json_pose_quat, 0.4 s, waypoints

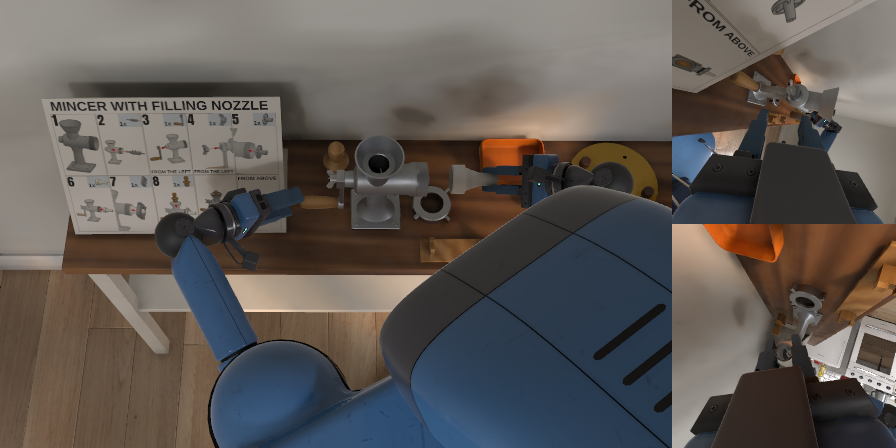R 515 -236 138, 48 68 -56, -85 18 -50, 23. L 532 143 169, 28 -86 -42, -1 -44 90, 45. Base. Camera -56 197 1424, 39 -9 -92, -21 -98 1
{"right": {"position": [0.515, -0.236, 0.138], "rotation": [0.464, -0.636, 0.612, 0.073], "gripper": 0.023}, "left": {"position": [0.532, 0.143, 0.169], "rotation": [0.526, 0.839, 0.070, 0.124], "gripper": 0.045}, "base": [0.000, 0.000, 0.000]}

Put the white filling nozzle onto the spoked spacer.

{"right": {"position": [0.516, -0.232, 0.138], "rotation": [0.464, -0.637, 0.612, 0.072], "gripper": 0.000}, "left": {"position": [0.532, 0.144, 0.169]}, "base": [0.000, 0.000, 0.001]}
